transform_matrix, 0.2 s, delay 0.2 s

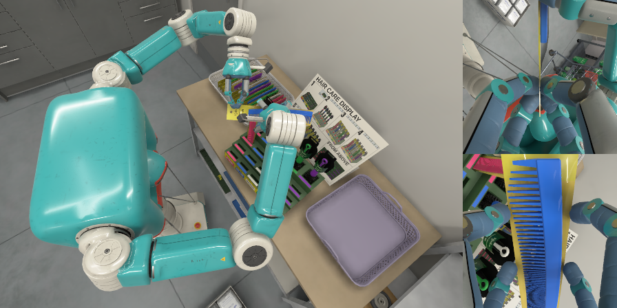R 504 20 440, 21 67 -71, 83 26 50, 68, tips 0 -40 123, 41 0 123, 0 41 123, -40 0 123. L 409 70 453, -18 -69 -70, 57 -66 50, 1, tips 0 7 123, 7 0 123, 0 -7 123, -7 0 123. Base. Camera 276 -353 981, 14 44 -89, 97 -23 4
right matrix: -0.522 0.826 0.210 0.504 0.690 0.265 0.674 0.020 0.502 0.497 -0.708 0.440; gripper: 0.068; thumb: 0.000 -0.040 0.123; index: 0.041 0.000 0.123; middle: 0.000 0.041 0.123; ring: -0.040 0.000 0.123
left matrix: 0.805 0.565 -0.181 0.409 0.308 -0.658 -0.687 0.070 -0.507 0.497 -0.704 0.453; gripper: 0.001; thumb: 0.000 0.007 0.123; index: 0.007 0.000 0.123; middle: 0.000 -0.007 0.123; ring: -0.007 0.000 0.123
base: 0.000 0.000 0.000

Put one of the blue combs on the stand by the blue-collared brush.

right matrix: -0.548 0.809 0.212 0.500 0.684 0.287 0.671 0.004 0.482 0.512 -0.710 0.436; gripper: 0.048; thumb: 0.000 -0.015 0.115; index: 0.006 0.000 0.110; middle: 0.000 0.006 0.110; ring: -0.006 0.000 0.110
left matrix: 0.805 0.565 -0.181 0.413 0.308 -0.658 -0.687 0.085 -0.507 0.497 -0.704 0.467; gripper: 0.011; thumb: 0.000 0.013 0.122; index: 0.013 0.000 0.123; middle: 0.000 -0.013 0.123; ring: -0.013 0.000 0.123
